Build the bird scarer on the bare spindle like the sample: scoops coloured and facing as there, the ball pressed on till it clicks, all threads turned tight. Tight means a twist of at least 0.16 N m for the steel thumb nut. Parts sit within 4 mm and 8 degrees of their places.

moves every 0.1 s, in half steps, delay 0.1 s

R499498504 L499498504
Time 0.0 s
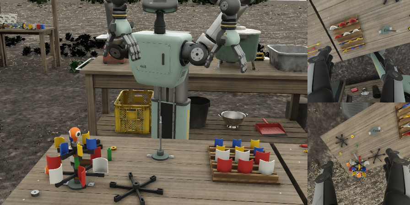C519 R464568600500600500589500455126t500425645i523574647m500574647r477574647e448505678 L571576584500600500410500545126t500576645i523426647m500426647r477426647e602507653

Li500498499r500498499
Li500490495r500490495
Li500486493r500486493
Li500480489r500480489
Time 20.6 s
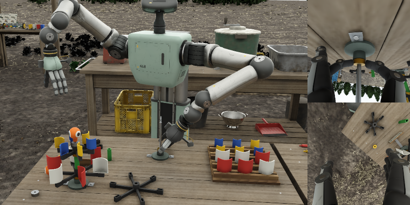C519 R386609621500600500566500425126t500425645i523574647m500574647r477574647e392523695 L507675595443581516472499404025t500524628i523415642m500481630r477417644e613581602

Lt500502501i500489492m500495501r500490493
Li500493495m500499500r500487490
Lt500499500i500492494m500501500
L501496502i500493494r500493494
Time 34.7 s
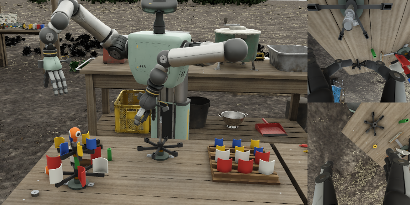C519 R386609621500600500566500425126t500425645i523574647m500574647r477574647e392523695 L478646598469595499456484412029t500525629i523397629m500478630r477398630e566558585

L399538450484544469500
L404550454495542464500
L422566465506532465500
L449568478508520472500
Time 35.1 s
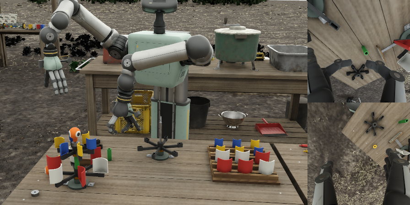C519 R386609621500600500566500425126t500425645i523574647m500574647r477574647e392523695 L460654589488599496431488429029t500524629i523397629m500478630r477398630e538558587

L478552490
L499532498499502498500
L506512500
hold
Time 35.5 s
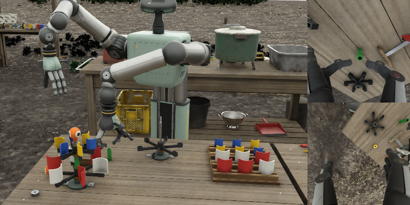C519 R385609621500600500566500425126t500425645i523574647m500574647r477574647e392523696 L453665586500600501424501435029t500524629i523397629m500478630r477398630e521565591

hold
hold
hold
hold
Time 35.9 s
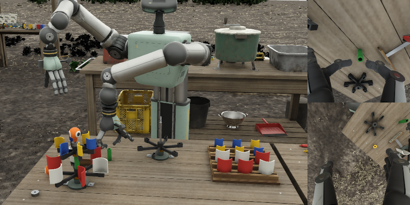C519 R386609621500600500566500425126t500425645i523574647m500574647r477574647e392523696 L453666585500600500424500435029t500524629i523397629m500478630r477398630e521565591

hold
hold
hold
L504498501
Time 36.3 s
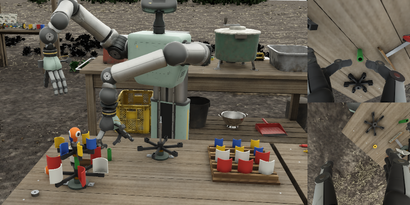C519 R386609621500600500566500425126t500425645i523574647m500574647r477574647e392523696 L453666585500600500424500435029t500524629i523397629m500478630r477398630e521565591

hold
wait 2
L504512501
L504528501500498500500
L502534501
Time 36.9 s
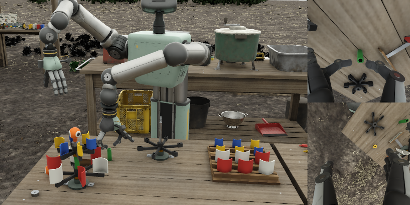C519 R386609621500600500566500425126t500425645i523574647m500574647r477574647e392523696 L453668585500600500424500435029t500524629i523397629m500478630r477398630e521566591

L501530502t500498500m500501500e489514504
L502518501t500495500m500505500
L503508503
Lt500496500m500505500
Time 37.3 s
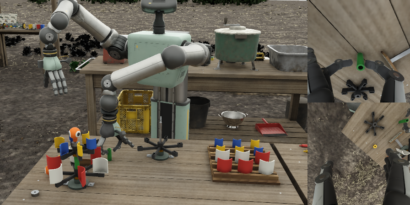C519 R386609621500600500566500425126t500425645i523574647m500574647r477574647e392523696 L453673585500600500424500434025t500522629i523397629m500480630r477398630e519569591

Lt500497500m500505500
Lt500497500m500505500
Lt500497500m500505500
Lt500496500m500505500
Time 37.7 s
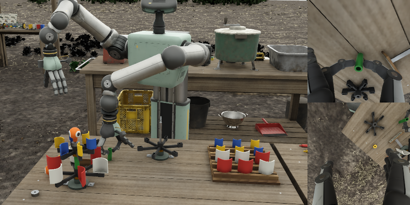C519 R386609621500600500566500425126t500425645i523574647m500574647r477574647e392523696 L453674585500600500424500435015t500518629i523397629m500486630r477398630e519569591

Lt500501500m500501500
Lt500499498i500501501m500503498
L502496501t500498498i500506505m500505497r500503503
L502484501t500497498r500507505
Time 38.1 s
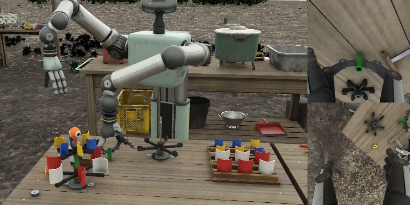C519 R386609621500600500566500425126t500425645i523574647m500574647r477574647e392523696 L453673585500600500424500434012t500518629i523399630m500488630r477399631e519569591

L504466501t500496498i500506505m500505498r500508507
L513436502i500506505m500505498r500506505
L526412504500502500500t500496498i500506505m500505498r500507505
L548400506500504500500t500496499i500507505m500505498r500507505
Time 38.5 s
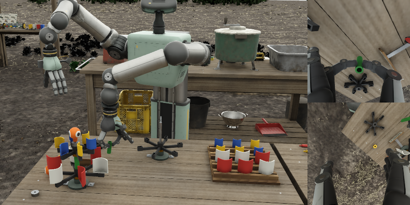C519 R385609621500600500566500425126t500425645i523574647m500574647r477574647e392523696 L455664586500600500424500435010t500517628i523405636m500489629r477406636e522565591

L568398510500504500500m500506498r500504503
L581404513500506500500t500495498m500507497r500504502e581430498
L588412515500506500500i500503502m500508496r500501501e584422508
L593420517499506498500t500494497i500503502e590432512
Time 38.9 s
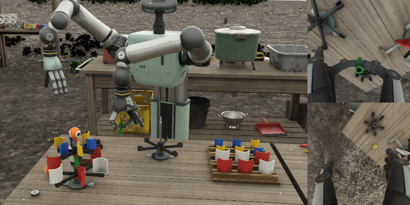C519 R386609621500600500566500425126t500425645i523574647m500574647r477574647e392523696 L469643588499600499422499438008t500516628i523411640m500490630r477413641e537550590

L600420518501506498500t500494498i500503502m500507497r500502501e596434521
L601424517501506498500t500495499m500505499r500501500e599438528
L603424516502508499500t500500502i500484488m500498504r500485488e602450532
L600432518502508499500t500497502m500499504e599458537
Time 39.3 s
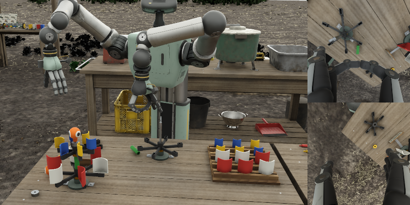C519 R386609621500600500566500425126t500425645i523574647m500574647r477574647e392523695 L490626592499600499419499441000t500511627i523414642m500497627r477414641e559535594

L577452514t500496502e572466537
L538478507499502498500
Lt500499499m500502499r500498499
Lt500498498i500502501m500505498r500503503
